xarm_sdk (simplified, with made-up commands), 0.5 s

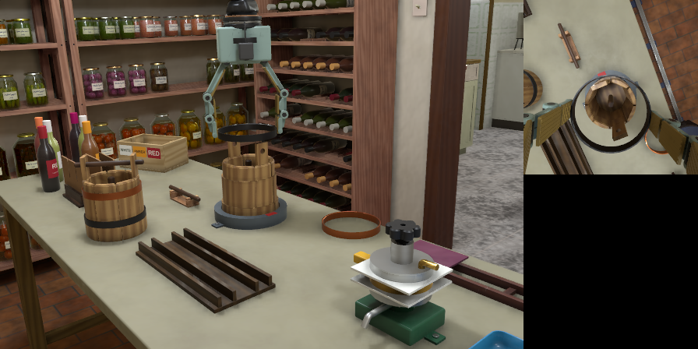R 926 203 1003, 0 0 -100, -71 -70 0, 143. Base. Camera 173 1146 1243, 58 -77 -28, -80 -59 -4
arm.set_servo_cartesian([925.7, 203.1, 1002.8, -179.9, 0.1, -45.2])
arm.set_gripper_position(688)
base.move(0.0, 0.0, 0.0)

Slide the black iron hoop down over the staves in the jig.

arm.set_servo_cartesian([925.3, 203.9, 929.8, -179.9, 0.6, -45.2])
arm.set_gripper_position(632)
base.move(-0.1, 0.1, 0.0)
